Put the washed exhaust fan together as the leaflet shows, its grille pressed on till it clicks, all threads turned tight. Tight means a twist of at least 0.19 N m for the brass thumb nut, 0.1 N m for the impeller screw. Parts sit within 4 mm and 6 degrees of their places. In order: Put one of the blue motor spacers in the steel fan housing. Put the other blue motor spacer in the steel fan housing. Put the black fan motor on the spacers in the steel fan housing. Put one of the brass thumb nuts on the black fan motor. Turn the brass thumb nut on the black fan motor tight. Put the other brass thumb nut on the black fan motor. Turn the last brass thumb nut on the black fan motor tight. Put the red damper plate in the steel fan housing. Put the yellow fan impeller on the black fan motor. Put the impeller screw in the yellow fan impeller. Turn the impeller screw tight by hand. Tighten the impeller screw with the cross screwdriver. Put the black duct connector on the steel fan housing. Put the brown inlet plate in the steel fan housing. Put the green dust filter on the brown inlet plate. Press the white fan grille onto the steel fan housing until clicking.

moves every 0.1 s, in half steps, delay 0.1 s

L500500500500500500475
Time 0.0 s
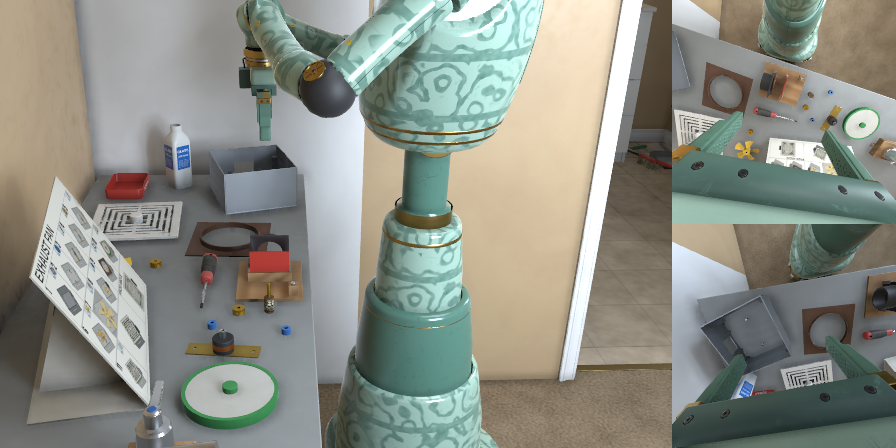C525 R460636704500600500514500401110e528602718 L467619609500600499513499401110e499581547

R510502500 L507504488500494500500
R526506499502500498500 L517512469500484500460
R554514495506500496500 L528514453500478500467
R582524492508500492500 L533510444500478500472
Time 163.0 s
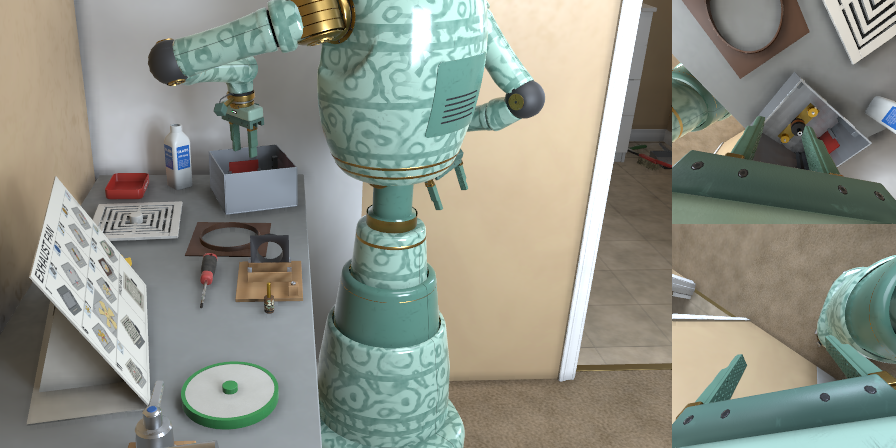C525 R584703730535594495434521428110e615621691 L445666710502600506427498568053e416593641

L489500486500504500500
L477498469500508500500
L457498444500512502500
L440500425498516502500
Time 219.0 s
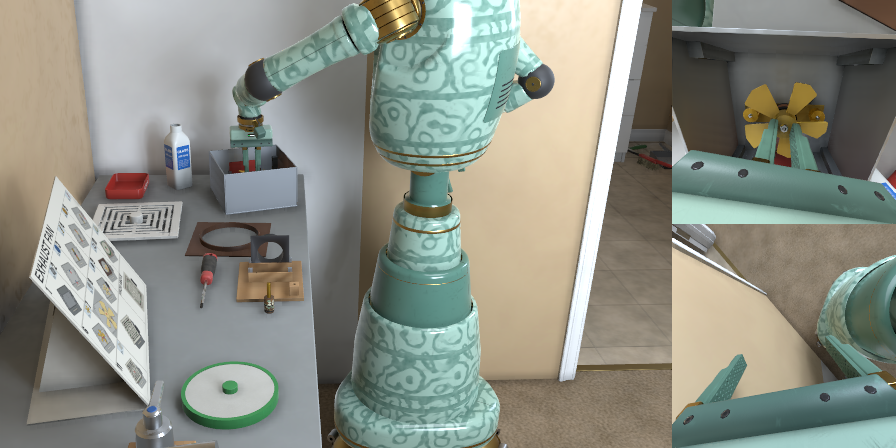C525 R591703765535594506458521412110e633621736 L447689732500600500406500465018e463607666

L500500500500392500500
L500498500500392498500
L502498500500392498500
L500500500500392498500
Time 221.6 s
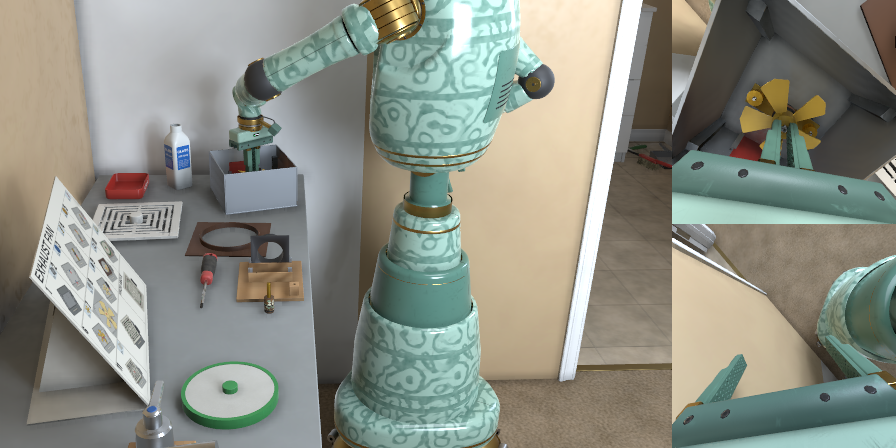C525 R591703765535594506458521412110e633621736 L447689732500600499413500451010e463607667

L500498500500608502500
L502498500500610502500
L502498500500608502500e498494500
L502498500500608500500
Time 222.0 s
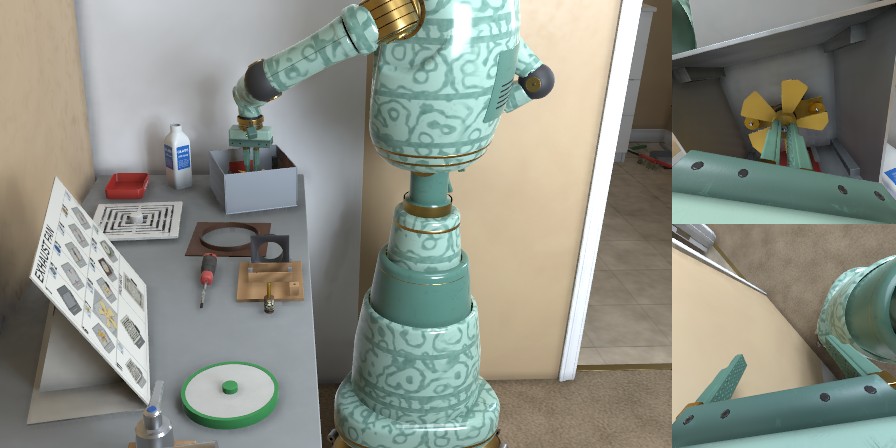C525 R591703765535594506458521412110e633621736 L447689732500600499402500519010e463607666

L502498500500608500500
L502498500500608502500
L502498500500608502500
L502498500500608500500
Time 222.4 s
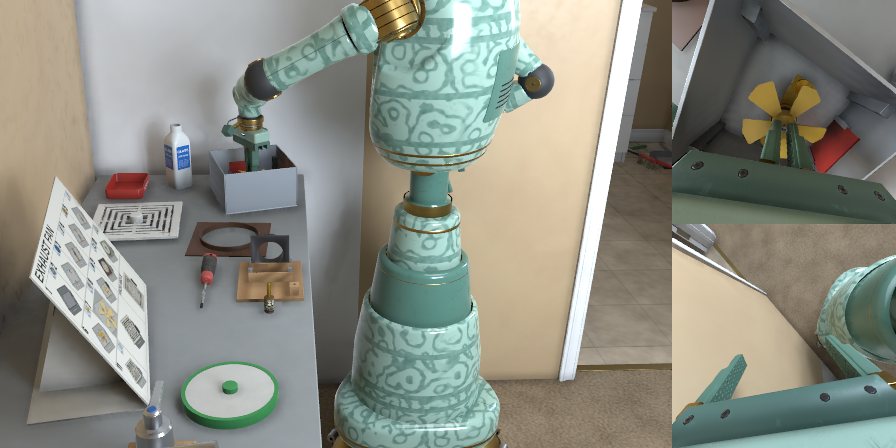C525 R591703765535594506458521412110e633621736 L446689732500600500445500584010e463607666

L502498500500610500500
L502498500500610502500
L502498500500610502500e496494500
L502498500500608500500
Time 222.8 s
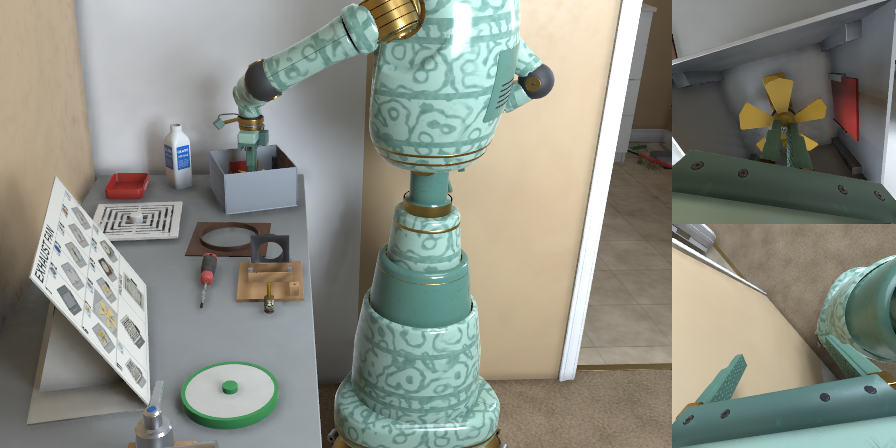C525 R591703765535594506458521412110e633621736 L447689732499600500523500597010e463607666

L502498500500608500500
L502498500502608500500
L502498500502602500500
L500498500500564500500
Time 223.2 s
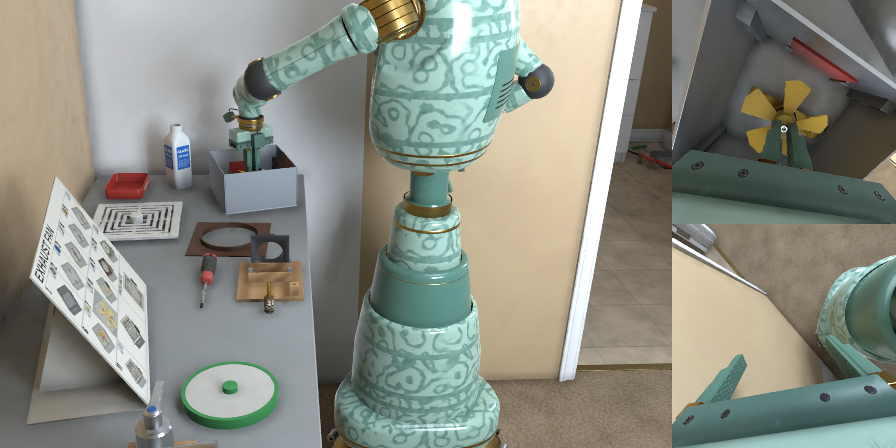C525 R591703765535594506458521412110e633621736 L447689732500600500586500551010e463607666

hold
hold
hold
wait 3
L500498502502500500510
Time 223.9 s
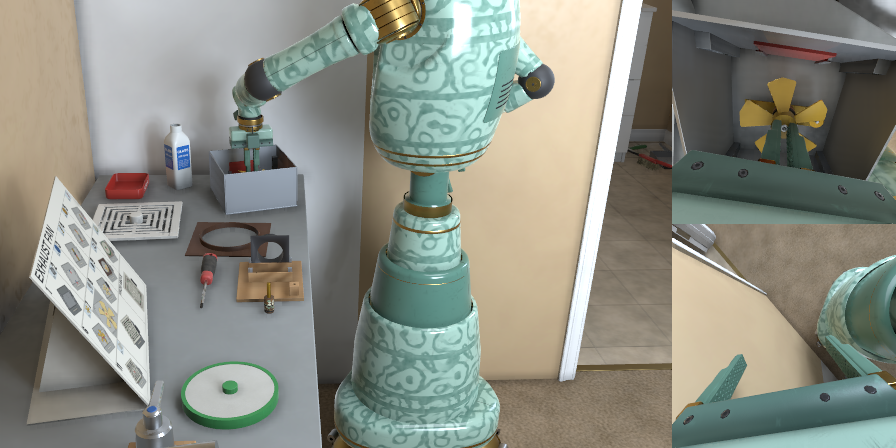C525 R591703765535594506458521412110e633621736 L447689732500600500597500525010e463607666

hold
hold
hold
L502488498
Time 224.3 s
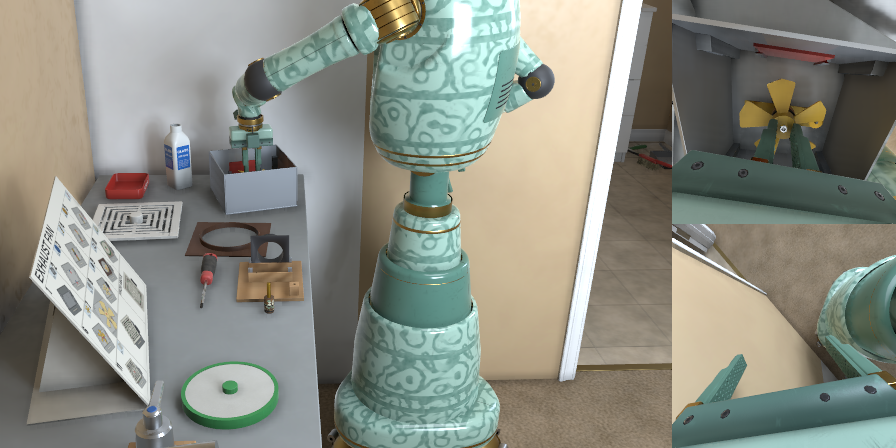C525 R591703765535594506458521412110e633621736 L447688732500600501597500525020e463607666

L502468498
L500438500
L500410500498498502500
L500408492498488504500e471444479
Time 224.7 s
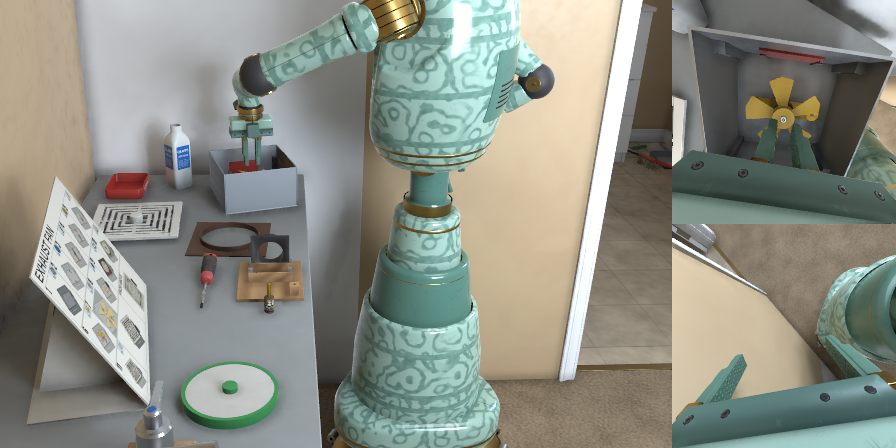C525 R591703765535594506458521412110e633621736 L447676732499600501597501526020e459601663

L495428480498476510500
L494458466497468512503
L492482456497464514500
L492494450497464514505
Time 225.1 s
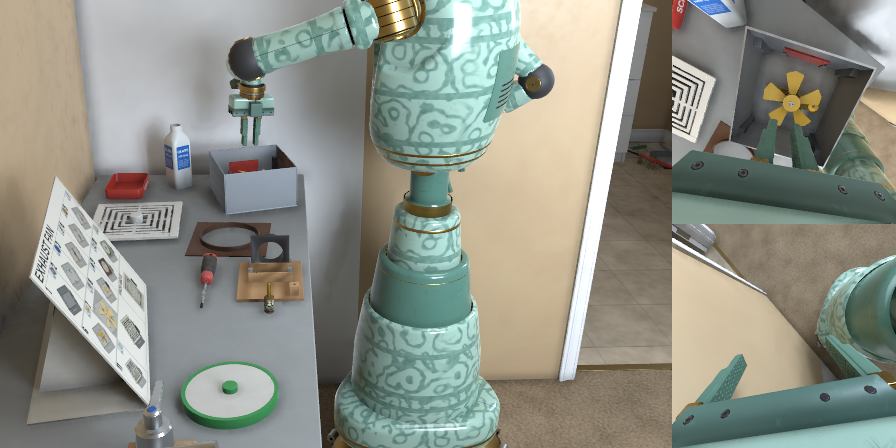C525 R591703765535594506458521412110e633621736 L446666727492600499590508542023e455594658

L492498448497464514500
L490500448497464514500
L492500448497466514500
L492498448497466514503
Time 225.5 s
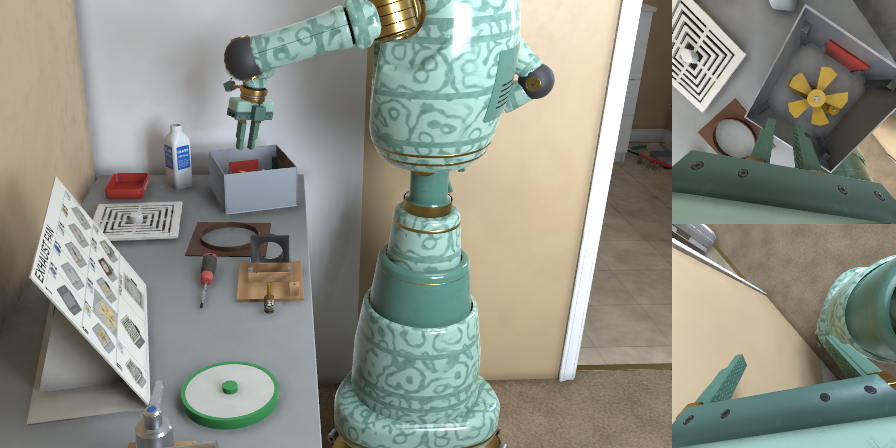C525 R591703765535594506458521412110e633621736 L443666716482598493574518564025e454592651

L492498448497464514500
L492500448497464514500
L494500448497464514500
L493498446497464514504
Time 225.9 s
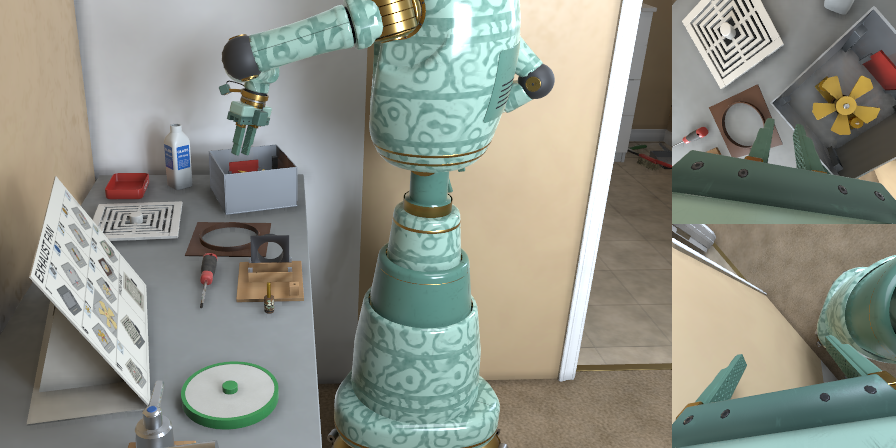C525 R591703765535594506458521412110e633621736 L442665705474595486552527581028e454590645

L491498446497464514500
L491500446497464514500
L494498448497464516500
L494498448497466516503
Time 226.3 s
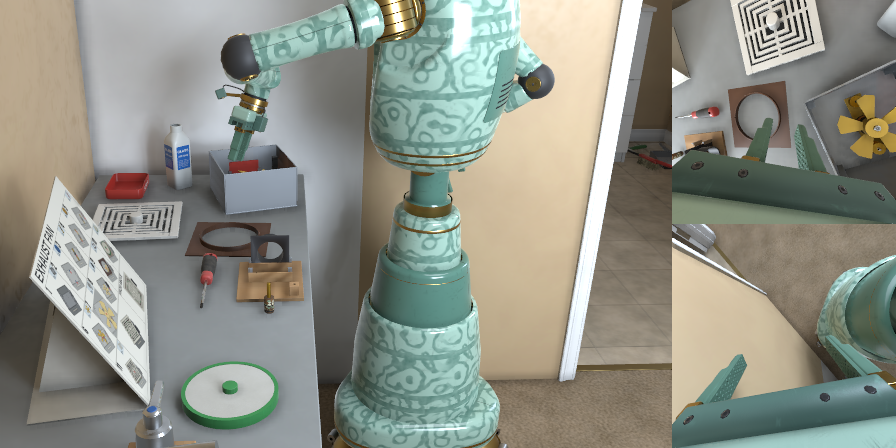C525 R591703765535594506458521412110e633621736 L440665693468592476526533591032e454589639

L494498448497466514500
L493498446497464514500
L493498446497464514500
L495498446497464514504
